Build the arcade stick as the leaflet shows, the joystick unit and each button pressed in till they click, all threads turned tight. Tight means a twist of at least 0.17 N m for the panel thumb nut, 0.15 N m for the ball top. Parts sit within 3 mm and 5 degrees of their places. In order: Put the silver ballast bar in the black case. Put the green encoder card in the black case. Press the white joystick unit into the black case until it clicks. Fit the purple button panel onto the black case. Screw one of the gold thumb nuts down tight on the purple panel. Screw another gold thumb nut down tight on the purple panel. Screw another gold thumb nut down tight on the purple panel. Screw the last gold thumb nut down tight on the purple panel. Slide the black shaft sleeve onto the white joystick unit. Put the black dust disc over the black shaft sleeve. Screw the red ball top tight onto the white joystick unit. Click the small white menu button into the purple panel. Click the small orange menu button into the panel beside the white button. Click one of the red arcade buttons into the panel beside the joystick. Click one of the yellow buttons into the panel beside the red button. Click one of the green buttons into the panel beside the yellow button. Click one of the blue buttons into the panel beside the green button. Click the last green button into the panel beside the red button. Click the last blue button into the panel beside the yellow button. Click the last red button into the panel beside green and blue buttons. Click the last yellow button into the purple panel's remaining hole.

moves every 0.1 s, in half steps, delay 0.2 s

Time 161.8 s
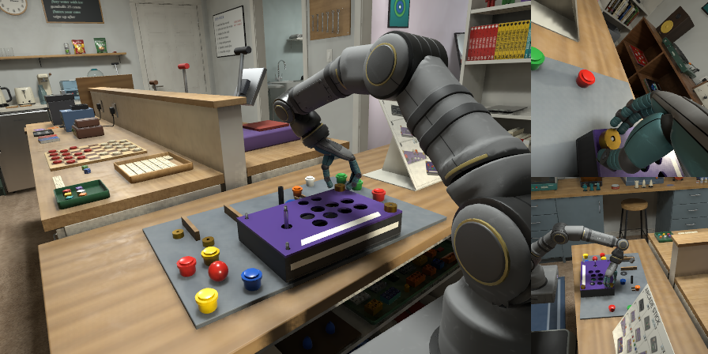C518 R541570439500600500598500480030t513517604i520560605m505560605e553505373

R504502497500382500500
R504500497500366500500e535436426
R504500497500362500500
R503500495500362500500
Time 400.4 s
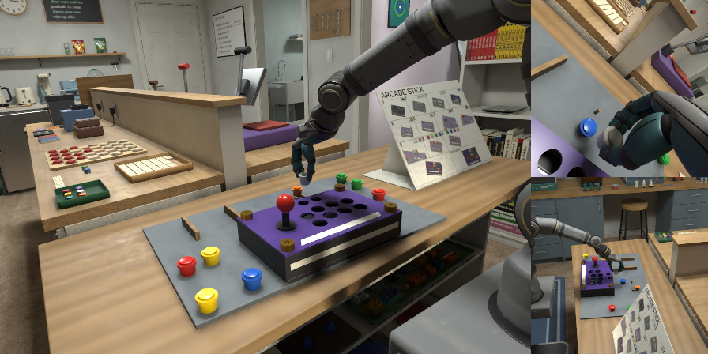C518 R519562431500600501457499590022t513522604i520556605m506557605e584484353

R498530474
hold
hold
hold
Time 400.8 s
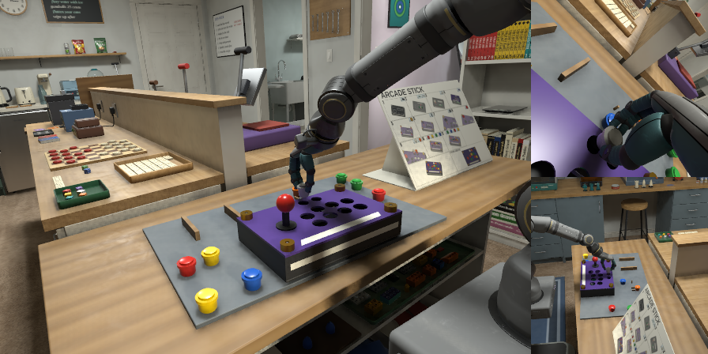C518 R518565423500600500456500590022t513522604i520556605m506557605e584484351

hold
R502510500
R500520500t500508498i500495499m500496499
R500530500t500503500i500498500m500499500
R502532500t500499500i500501500m500501500
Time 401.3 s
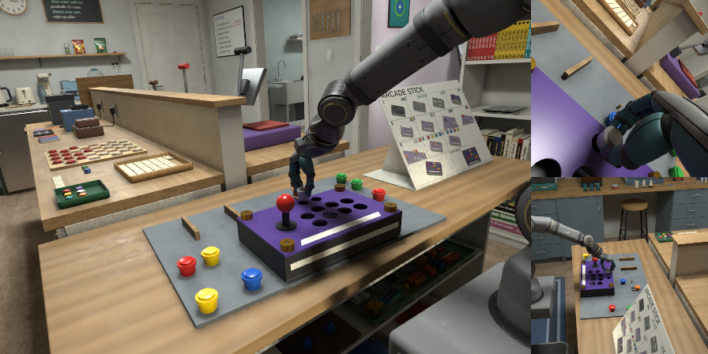C518 R517566422501600500456500590022t513522604i520556605m506557605e583484352

R504524499t500499500i499501500m500501500
Rt500498500i500502500m500502500
R502506500500500502500t500498500i500503500m500503500
Rt500498500i500503500
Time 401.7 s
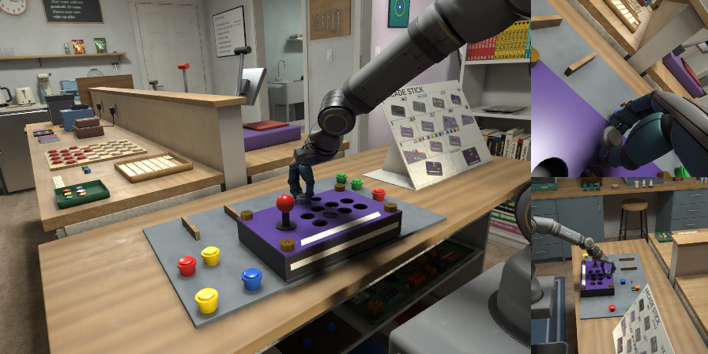C518 R517571422501600500456500590025t513520605i520558606m506558605e582485354

Ri500503500
hold
Rt500499500
hold
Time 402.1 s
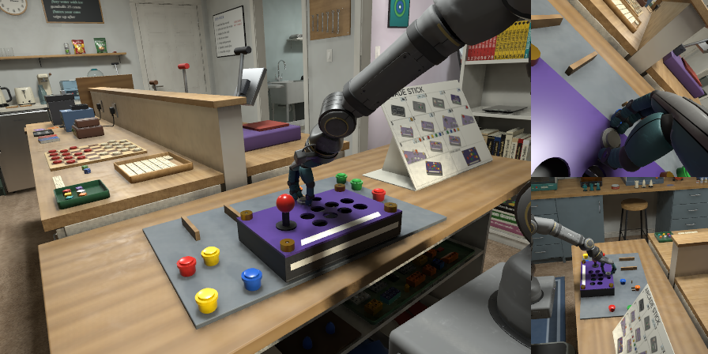C518 R517571422500600500456500590031t513518605i520562606m506561605e582485354

R504494499i500499500
R504486499
R504480499t500505500i500493500m500494500
R504482499m500490500
R504488499t500505500i500493500m500495500
Rt500505500i500494500m500494500
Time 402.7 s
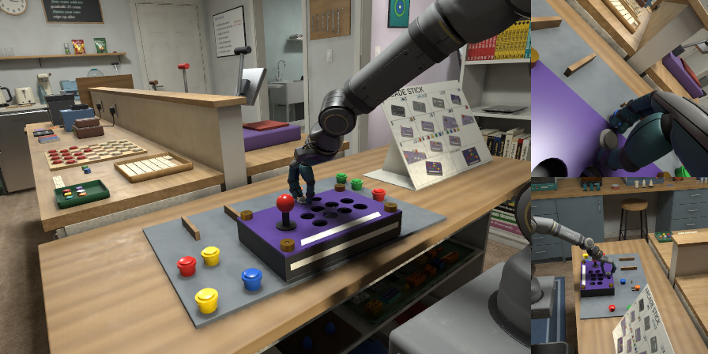C518 R517569422500600500456500590026t513520605i520558606m506558605e583484353

Rt500504500
Rt500504500i500497499
Rt500502499i500498499m500498499
R502504500t500502500m499500500
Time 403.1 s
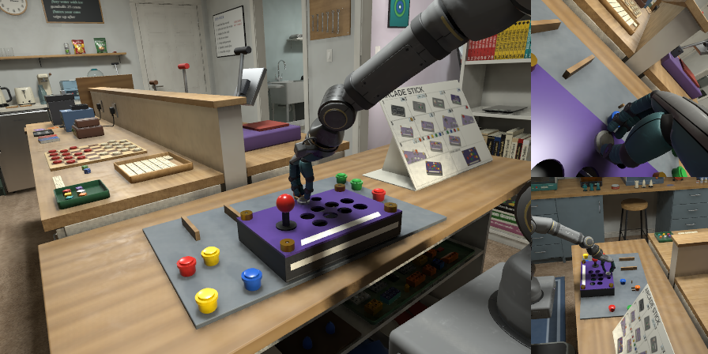C518 R517568422500600500456500590014t513525605i520551606m506551606e583484352

R502508500
R502514500i500501500m500501500
R504518499t500501500
R504522499
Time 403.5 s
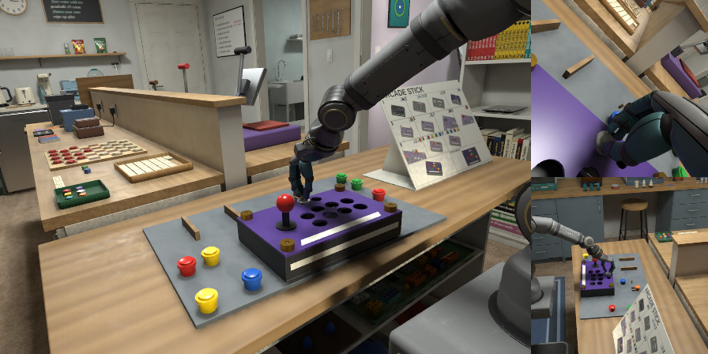C518 R517568423500600500456500590011t513527605i520550605m505550605e583484353

R504522499
hold
hold
Rt500502499
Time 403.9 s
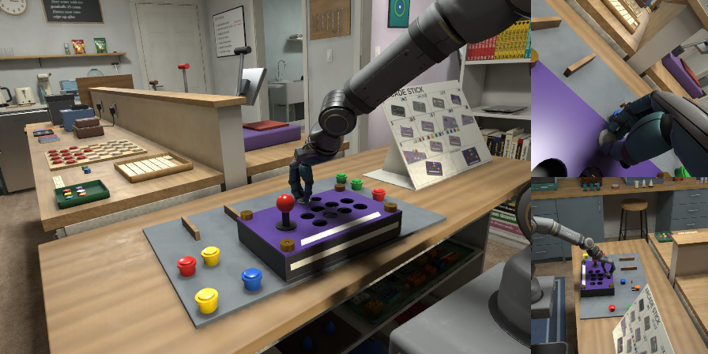C518 R517570423500600500456499590011t513527605i520551605m505551605e582484353

Rt500507498i500499500m500498500
Rt501509498i500498500
R504510497t501506499i500499500
R504488497t500502500m500499500
R504462501t500499500i500501500m500501500
